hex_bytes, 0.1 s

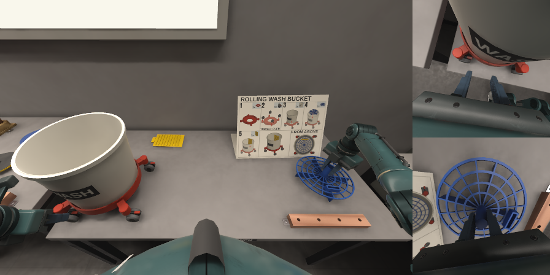R 530 552 405, 0 100 0, 35 0 -94, 25. L -433 465 175, -1 91 43, 100 0 1, 42. Base. Head 0 42. Camera 628, 0 67 74, 100 0 0

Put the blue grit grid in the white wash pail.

8008007D38008007F1FFD8008008008008008009EB800800800800800
